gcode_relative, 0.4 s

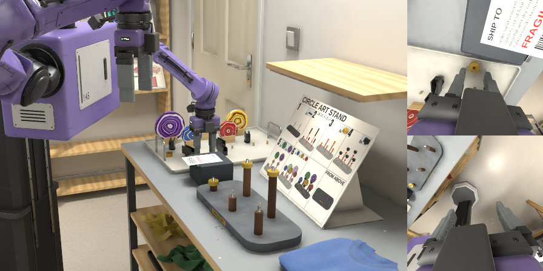R 336 -255 429, 0 0 -100, 0 -100 0, 94. L 313 443 62, 0 0 -100, -81 -58 0, 44. Base. Camera 707 -1243 665, -22 93 -30, 97 23 0

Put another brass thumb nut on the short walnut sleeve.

T2 G91 G1 X0.1 Y0.1 Z-1.3
